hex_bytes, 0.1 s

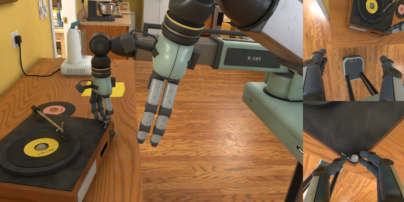R -142 431 796, 0 100 0, -58 0 81, 30, tips 0 -24 146, 12 23 147, -12 23 147. L 9 217 446, -24 94 24, 2 -24 97, 126, tips 0 75 145, 12 -74 147, -12 -74 147. Camera 532, 2 42 91, 100 -5 0

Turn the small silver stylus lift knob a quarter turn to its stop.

800800800800800800D7D8008278008007DF8008007DF800800800800800800800000800800800800800800800800800
